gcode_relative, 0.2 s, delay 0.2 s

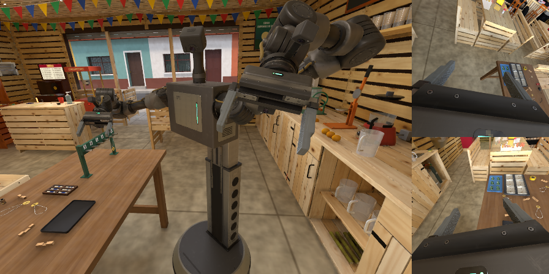R 507 -182 1206, 50 74 -44, 86 -50 12, 98. L 407 566 1370, 77 29 -57, 48 -86 20, 110. Base. Camera 638 705 1467, -61 -70 -36, -74 67 -3

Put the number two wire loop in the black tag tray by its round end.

T1 G91 G1 X1.6 Y-48.1 Z-10.2 A-1.9 B2.2 C-6.9 S92.0
